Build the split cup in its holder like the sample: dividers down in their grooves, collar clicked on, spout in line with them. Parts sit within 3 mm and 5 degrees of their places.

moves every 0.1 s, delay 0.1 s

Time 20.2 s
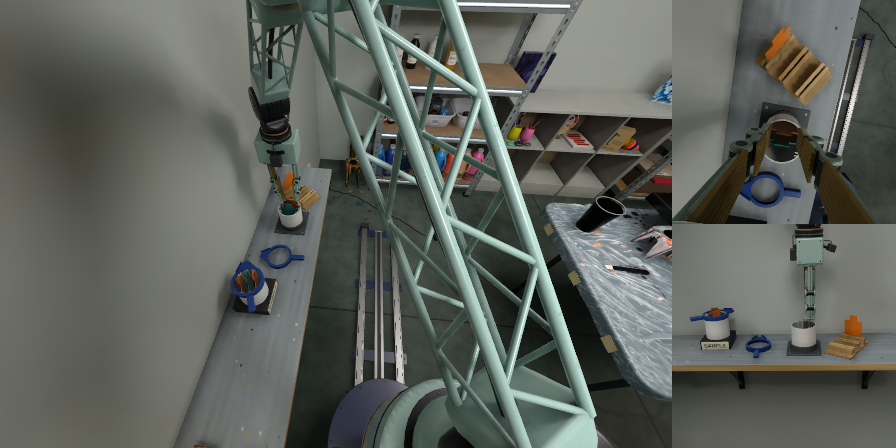C552 R459661416500600501600500500044e498490345

R498479515500481500500
R497490524500480500500
R497496531500480500500
R497500535501480501500
R496502535502480501500
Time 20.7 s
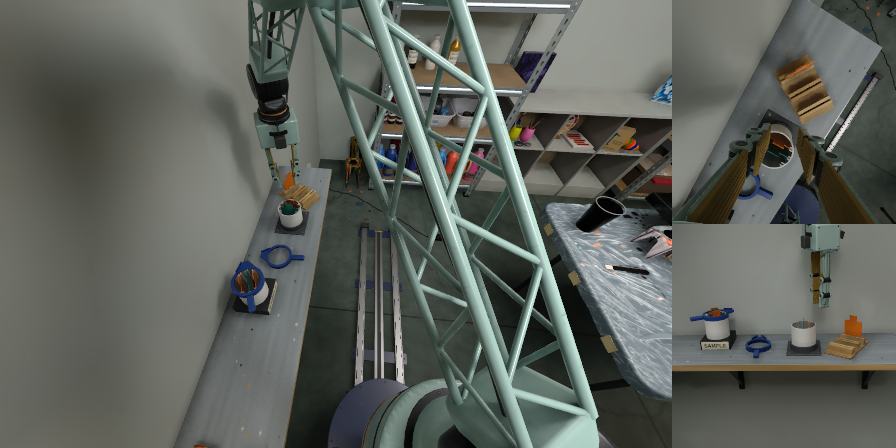C552 R457655430499600501592501539044e499493349

R496501534502480501500
R495501535502480501500
R496501536503481501500
R497502536503482502500
R496504532503482502500
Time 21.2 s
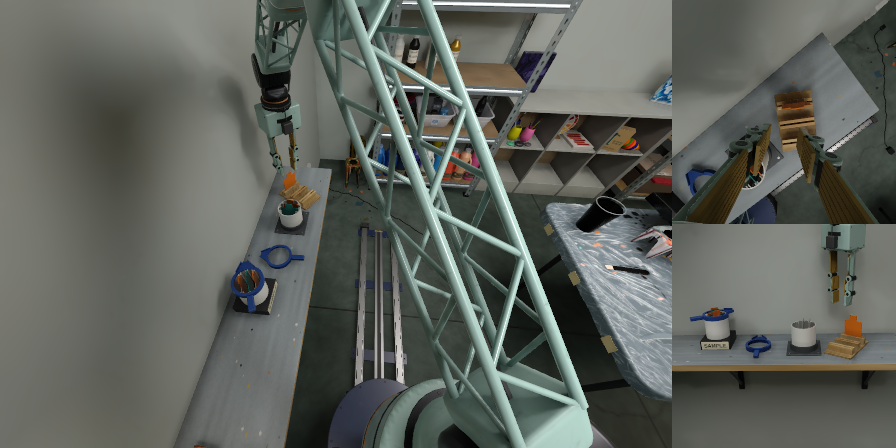C552 R455655448497600502573501568044e499503358

R497508526502482501500
R497512515502486501500
R498514507502491501500
R500512501
R500508500
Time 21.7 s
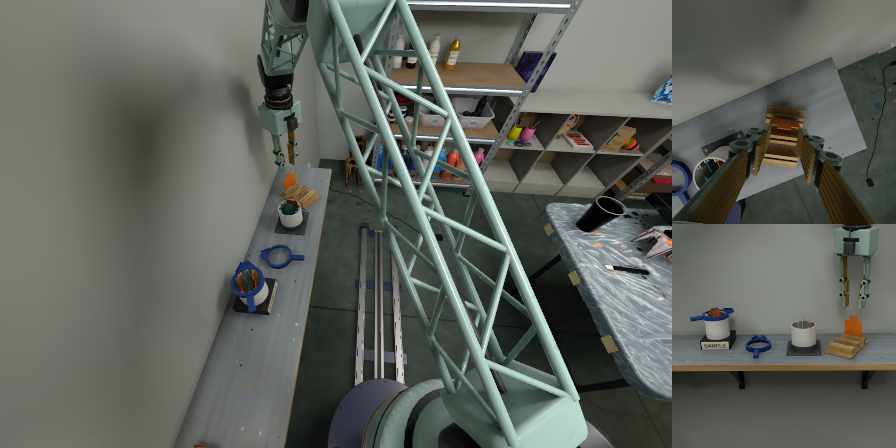C552 R454660454496600502559501580044e499510363

hold
R500501500501500500500
hold
hold
R499507500
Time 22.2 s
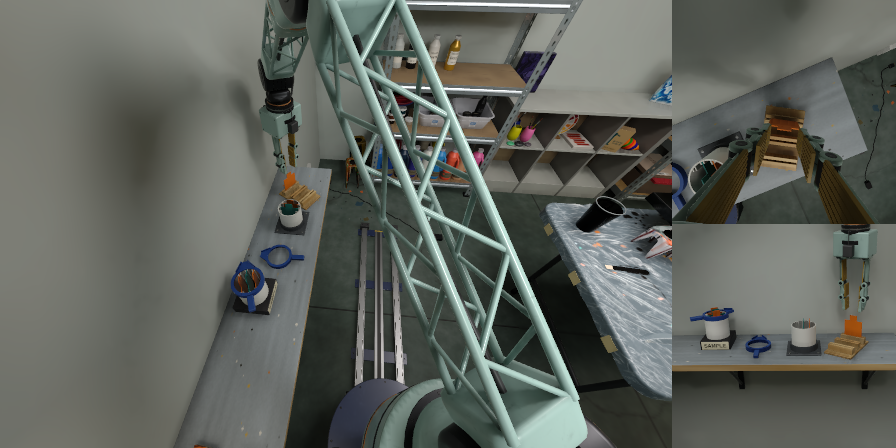C552 R454661454495600503559500580044e499510363

R499513500
R499520501
R499519501500500499500
R500515500
R499510500500500500500
